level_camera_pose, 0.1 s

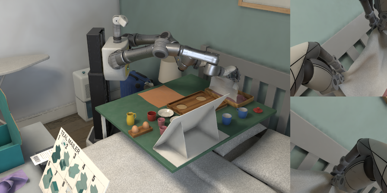R 591 787 1725, 55 82 18, 77 -58 27, 0, tips 17 43 134, 25 53 135, 9 53 136, -11 51 132. L 483 815 1866, 46 88 7, -87 47 -14, 0, tips 20 -56 129, 27 -66 137, 5 -58 134, -11 -56 131. Base. Camera 978, -1 47 88, 100 1 0
R648697681555582518577442527000t500500500i500500500m500500500r500500500 L621704717546588507413547486000t500500500i500500500m500500500r500500500 B500500500

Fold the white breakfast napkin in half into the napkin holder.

Rt505539479i493477488m496486492 Lt502476486i494528487m500507496
